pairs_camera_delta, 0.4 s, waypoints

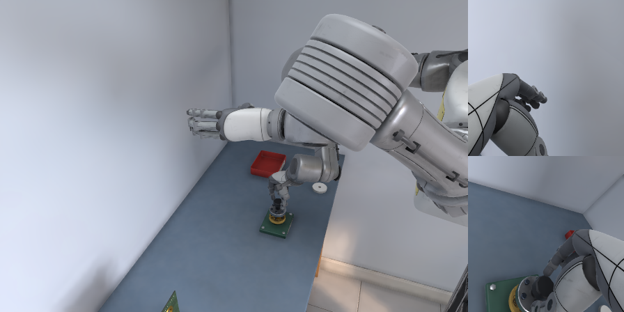R 150 156 1228, 3 83 55, -44 -49 76, 24, tips 14 23 134, 16 79 135, 7 47 80, -11 43 71. L -36 -101 801, -45 -27 85, 89 -25 39, 104, tips 9 10 133, 25 -112 135, 7 -113 135, -11 -113 131. Base. Camera 936, -3 -83 -56

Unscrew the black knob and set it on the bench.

R: position x=+1 y=-1 z=+0 rotation rx=+0.8 ry=+1.2 rz=+0.8 grip=+1 thumb thumb_x=+0 thumb_y=-1 thumb_z=+0 index index_x=+0 index_y=+0 index_z=+1 middle middle_x=+0 middle_y=+0 middle_z=+0 ring ring_x=+0 ring_y=+0 ring_z=-1 | L: position x=+1 y=-2 z=+1 rotation rx=-0.1 ry=+0.0 rz=+0.1 | base forward=+0 left=+0 turn_left=+0.0
